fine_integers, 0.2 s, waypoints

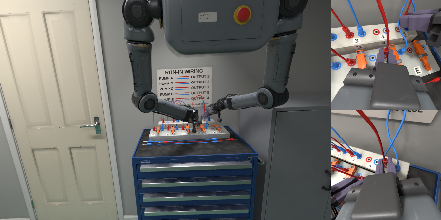R 602 -112 120, 73 38 -57, 47 -88 1, 12. L 529 -37 85, 76 -31 -57, -37 -93 0, 12. Base. Camera -602 157 463, 97 2 -23, 1 -100 -5
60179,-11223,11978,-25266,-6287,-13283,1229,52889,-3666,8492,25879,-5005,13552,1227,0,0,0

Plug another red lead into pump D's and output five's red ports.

60082,-11232,11872,-25304,-6298,-13247,0,52873,-3656,8428,25891,-5010,13536,0,-10,19,1
